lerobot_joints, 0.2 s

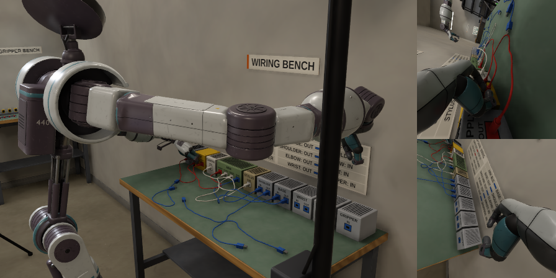R joints 88 67 -76 70 -72 61 122, 761 -584 306, 16 -13 -98, 63 77 0, 14, tips 24 34 133, 26 83 136, 9 55 93. L joints 55 46 -51 55 -53 62 44, 792 393 40, 59 -27 -76, 20 96 -19, 0, tips 37 -48 132, 27 -71 135, 9 -56 78. Torso joints 558. Base. Camera -370 -1276 739, 58 77 -27, 80 -60 -2
{"right_j1.pos": 87.9, "right_j2.pos": 67.1, "right_j3.pos": -75.5, "right_j4.pos": 69.8, "right_j5.pos": -72.1, "right_j6.pos": 60.7, "right_j7.pos": 121.6, "right_grip.pos": 12, "right_thumb_x.pos": 23.9, "right_thumb_y.pos": 33.8, "right_thumb_z.pos": 133.3, "right_index_x.pos": 25.7, "right_index_y.pos": 82.8, "right_index_z.pos": 135.6, "right_middle_x.pos": 8.7, "right_middle_y.pos": 54.6, "right_middle_z.pos": 92.6, "left_j1.pos": 54.6, "left_j2.pos": 46.4, "left_j3.pos": -50.8, "left_j4.pos": 54.8, "left_j5.pos": -52.9, "left_j6.pos": 61.9, "left_j7.pos": 44.4, "left_grip.pos": 0, "left_thumb_x.pos": 36.7, "left_thumb_y.pos": -47.7, "left_thumb_z.pos": 132.5, "left_index_x.pos": 27.1, "left_index_y.pos": -70.7, "left_index_z.pos": 134.8, "left_middle_x.pos": 8.8, "left_middle_y.pos": -56.0, "left_middle_z.pos": 78.1, "t1.pos": 557.6, "forward.pos": 0.0, "left.pos": 0.0, "turn_left.pos": 0.0}

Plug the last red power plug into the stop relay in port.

{"right_j1.pos": 87.6, "right_j2.pos": 66.6, "right_j3.pos": -75.7, "right_j4.pos": 69.1, "right_j5.pos": -72.0, "right_j6.pos": 60.7, "right_j7.pos": 121.4, "right_grip.pos": 12, "right_thumb_x.pos": 23.9, "right_thumb_y.pos": 33.1, "right_thumb_z.pos": 133.3, "right_index_x.pos": 25.0, "right_index_y.pos": 82.1, "right_index_z.pos": 135.5, "right_middle_x.pos": 8.7, "right_middle_y.pos": 54.6, "right_middle_z.pos": 92.7, "left_j1.pos": 55.8, "left_j2.pos": 45.1, "left_j3.pos": -50.9, "left_j4.pos": 52.1, "left_j5.pos": -53.1, "left_j6.pos": 62.8, "left_j7.pos": 43.7, "left_grip.pos": 0, "left_thumb_x.pos": 27.9, "left_thumb_y.pos": -67.1, "left_thumb_z.pos": 119.9, "left_index_x.pos": 32.1, "left_index_y.pos": -49.5, "left_index_z.pos": 122.1, "left_middle_x.pos": 8.8, "left_middle_y.pos": -56.0, "left_middle_z.pos": 78.0, "t1.pos": 558.5, "forward.pos": 0.0, "left.pos": 0.0, "turn_left.pos": 0.0}
